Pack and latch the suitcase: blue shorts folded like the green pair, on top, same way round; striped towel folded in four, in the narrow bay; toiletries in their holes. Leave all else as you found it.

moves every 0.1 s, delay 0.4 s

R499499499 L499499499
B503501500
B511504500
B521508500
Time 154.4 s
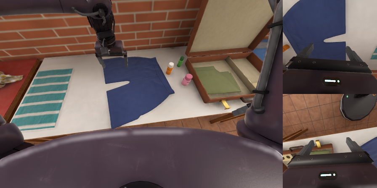C561 R616598281500600500400500496110e548496293 L468593344500600500400500496110e416509292

B531511500
B538514500
B543515500
B545516500
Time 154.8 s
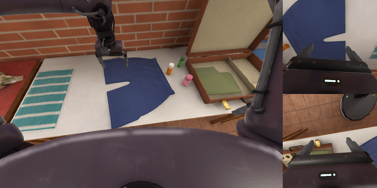C561 R615598282500600500400500496110e548496294 L467593345500600500400500496110e416509292

B543515500
B539514500
B533512500
B525509500
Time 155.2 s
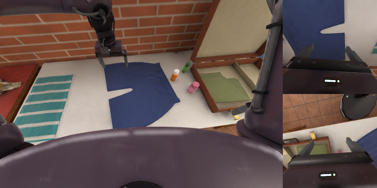C562 R616598281500600499400500495110e548496293 L467594344500600500400500496110e416509292

L501499497 B514505500
hold
R502500496
hold
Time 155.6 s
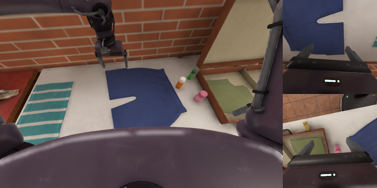C562 R616598281500600499400500496110e549496291 L468593344500600500400500496110e416509289

hold
hold
hold
hold
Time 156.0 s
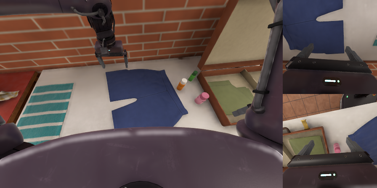C561 R616598281500600500400500496110e548496293 L468593344500600500400500496110e415509292

hold
hold
hold
hold
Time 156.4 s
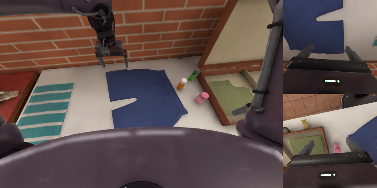C562 R616598281500600499400500496110e548496293 L468594344500600500400500496110e416509292

R501500500500500499500
R506501500500499497500
R511502500501498494500
R516503500501497491500e496511509
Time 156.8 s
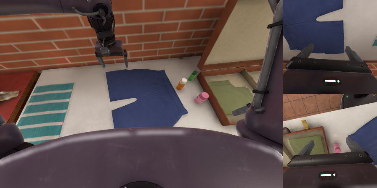C561 R616598281500600500400500496110e548496293 L468593344500600500400500496110e416509292

R522503500501496489500e497516513
R527502501502495486500e497519515
R532500501501493483500e496522515
R535498501500491481500e494525517
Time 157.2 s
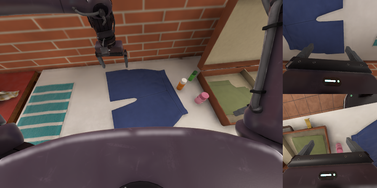C561 R619599282506600500400506494110e548497294 L468593344500600500400500496110e416509292

R538495502500489479500e494529517
R539491503499486477500e494533517
R540486505498484475500e492536517
R538482509496482474500e492538515
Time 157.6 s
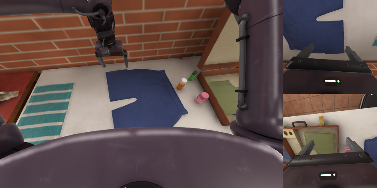C561 R632600282528596503405528485110e547505300 L468593344500600500400500496110e416509292

R534478512495480473500e491542513
R529475516494477472500e492542510
R523473520492475472500e492545508
R515473524491474473500e491546506
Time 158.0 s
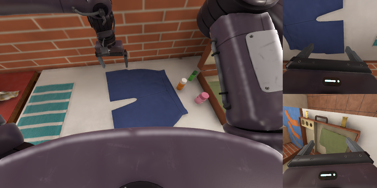C561 R649595285558581511426558465110e545518308 L468593344500600500400500496110e416509292

R507475527491473474500e492546501
R499478530490471475500e494545499
R490481531490471477500e494544497
R483485531490471479500e494541495
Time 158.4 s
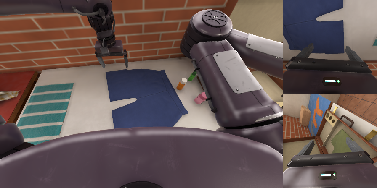C561 R661585293579554529472574438110e543536312 L468593344500600500400500496110e416509292

R478490529490472480500e494537492
R474495526491473482500e494531491
R471499522492474485500e495528491
R470501519492476487500e496523490
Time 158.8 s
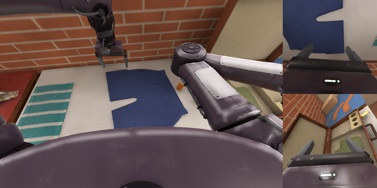C561 R660577307576532556527563427110e541556312 L468593344500600500400500496110e416509292

R470504515493478489500e497519491
R473505511495481491500e498517492
R477505508496484493500
R481505505496487495500
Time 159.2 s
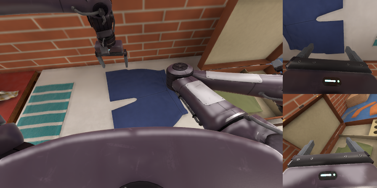C561 R648576319555525580569541440110e539572308 L468593344500600500400500496110e416509292

R485504503497491497500
R491502501499495498500
R496500500500497499500
hold
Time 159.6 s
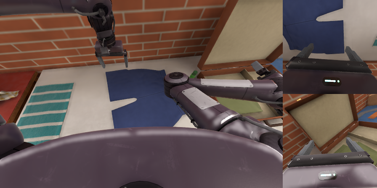C561 R637578324535526590587526458110e538581304 L468593344500600500400500496110e416509292

hold
R500499498
hold
hold
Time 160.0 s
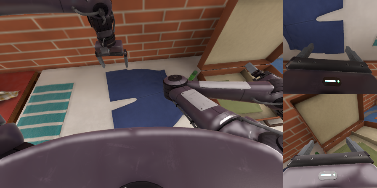C561 R634579325529527592591523464110e537583303 L468593344500600500400500496110e416509292

R500499499500500499500
R501497500499500498500
R501495501499499496500
R502493502498498494500
R503490503497497493500e502500500
R503488504497497491500e502499501
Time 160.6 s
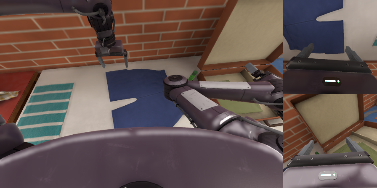C561 R634579324529527592591523464110e538583303 L468593344500600500400500496110e416509292

R503486505496496489500e502499501
R504483507495496486500e503500501
R504481508495495484500e503500501
R503479509495495483500e504500501
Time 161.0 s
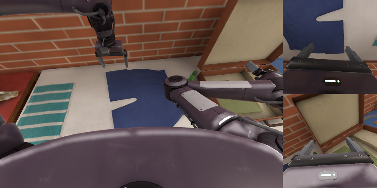C561 R635576326529528592593514466110e539584303 L468593344500600500400500496110e416509292

R503477510494495482500e504500501
R502475511493495480500e505500501
R500473512493494478500e505500501
R498471513493493476500e506500502
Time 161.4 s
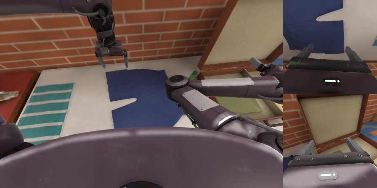C561 R636570329529529591596493472110e541584303 L468593344500600500400500496110e416509292

R496469515493493474500e507501501
R493467516493493473500e507502501
R490467518492493472500e508501501
R486466520492493471500e509501501
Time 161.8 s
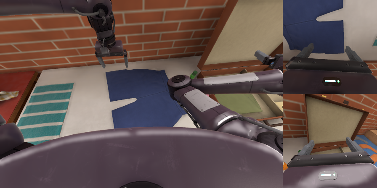C561 R637559335530530591591461483110e544585304 L468593344500600500400500496110e416509292

R482466521493493470500e509502500
R478468523493492469500e510503500
R473470524493491468500e511503500
R468473525493490467500e512502499
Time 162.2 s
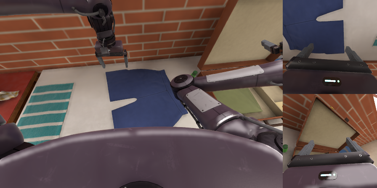C561 R635546343532528590568427499110e548585305 L468593344500600500400500496110e416509292

R464478525493490467500e512502499
R460484526492489467500e514503499
R454489528492488467500e515502499
R442493533495484471500e519503498
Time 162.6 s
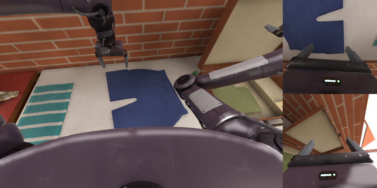C561 R625532353534523591527405514110e553585305 L468593344500600500400500496110e416509292

R428497539498481484500e522504497
R422499538500480498500e526502496
R429493527501483502500e530498497
R442481512503486493500e537491498
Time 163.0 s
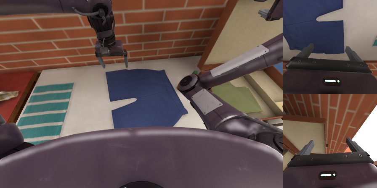C561 R605524367527517595468409526110e560586305 L468593344500600500400500496110e416509292

R454472500506489480500e543485497
R461471492507491472500e547481496
R465477490507493469500e547479493
R468488492506493468500e547479488
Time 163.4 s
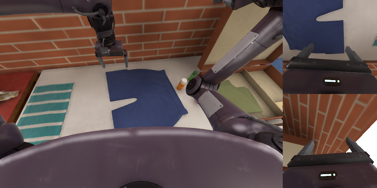C562 R577523381506516598456412517110e568586304 L468593344500600500400500496110e416509291

R472501494503493469500e544480486
R477511496501494470500e539479485
R483519498500495472500e536481482
R489526499498495474500e534482480
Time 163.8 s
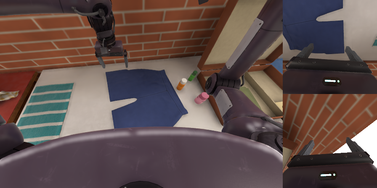C561 R559513381497508600425434503110e586578303 L468593344500600500400500496110e416509292

R495531499496495476500e531482479
R501535499495496479500e528484478
R506536498495497481500e523486478
R510537498494497483500e520487478
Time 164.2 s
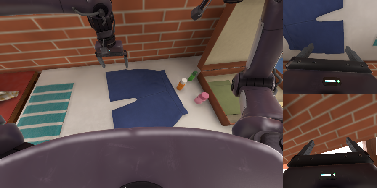C561 R549518380492508599404474495110e603569297 L468593344500600500400500496110e416509292

R512536498493497485500e517488480
R514535496493498486500e516488481
R514532495494499488500e513490483
R514529495494499491500e510493485
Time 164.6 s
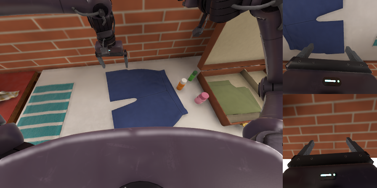C561 R550536380491520598401510489110e618560285 L468593344500600500400500496110e416509292

R514526495494499492500e509495487
R513523494495499493500e507494487
R511519494496499495500e507495488
R509515495496499496500e505496492
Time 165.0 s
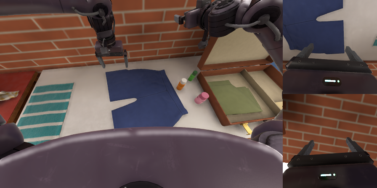C561 R556551379493531595405527484110e624556276 L468593344500600500400500496110e416509292

R506510496497500497500
R504506497
R501503498499500499500
R499500498
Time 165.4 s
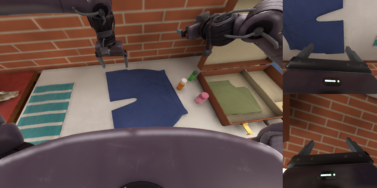C561 R562561377495537593408534481110e626554271 L468593344500600500400500496110e416509292

hold
hold
hold
hold
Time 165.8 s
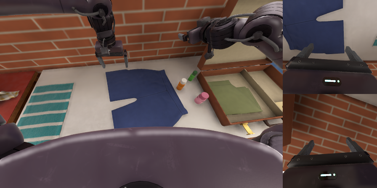C561 R564564377496540591409536480110e627553270 L468593344500600500400500496110e416509292

R498498498
hold
R498498498
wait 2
R497500498500497498500 L498500501500504500500
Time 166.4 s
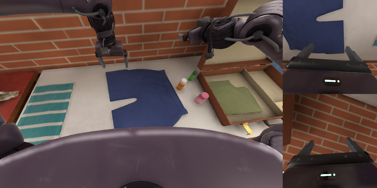C561 R564564376496541591409537480110e627553270 L468593344500600500400500496110e416509292

R495502498500493495497 L496501503500508500497
R493504499501490492500 L494502505501512500500
R491506499501487490500 L493503506501516501495
R490506499500486489500 L492503507501517501500
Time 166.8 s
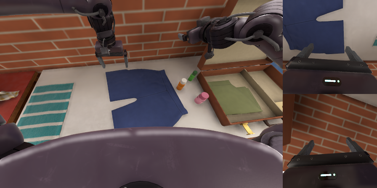C561 R563564376495541591410537478110e627553270 L467593344500600500400500498110e416509292

R490507499500486489496 L492503507501517501500
R490508499500486489500 L492504508501517501500
R491508499500486489500 L493504507501518501496
R491508499500486489500 L493504507501518501500e506498501
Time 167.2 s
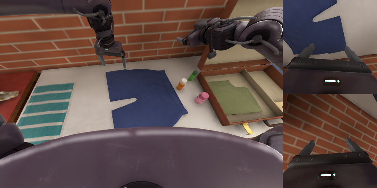C561 R560566376484542589422550463107e628553267 L465595347499600501402499520105e416509292

R491509499500486489496 L493504507501517501500e506498501
R491509499501485489500 L493505507500517500500e505500502
R492510499501485489500 L492506508500517500496
R492511499500486489500 L492506508501517501500
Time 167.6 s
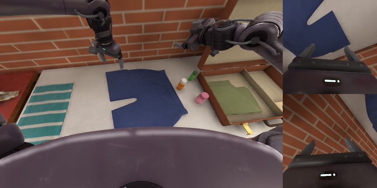C561 R557570376474545585438560450103e629553266 L462597351498600502410497543101e417509292

R492511499500487489496 L493506507501517501500
R492510499500486489500 L493506507501517501500
R492511499500486489500 L493506507501517501496e499508505
R493511499500486489500 L493506507501518500500e498509506
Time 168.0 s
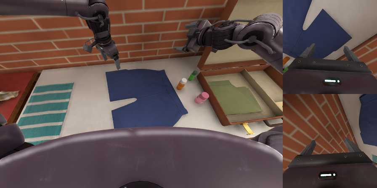C561 R553575376463550579462569439099e628553266 L459599355498600503424496565097e419508292

R492512499500486489495 L493506507501518500500e499509505
R493512499500486489500 L492507507501517501500e499511506
R494513499500486489500 L493507507501517501495e498512506
R494512499500486489500 L493506507501517501500e502508506
